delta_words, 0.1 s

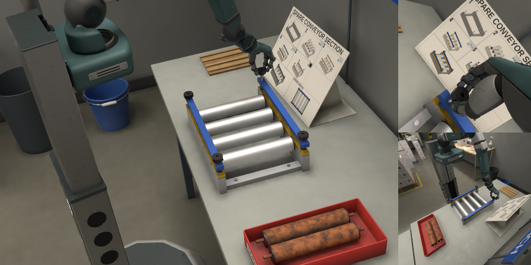R 101 1057 1736, 0 100 0, 84 0 55, 27, tips 16 25 124, 24 67 125, 6 67 125. Base. Camera 1220, -7 60 79, 99 12 0

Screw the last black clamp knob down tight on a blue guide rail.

R down 6 tipaway 0 close 15t500520494i498490497m499491496
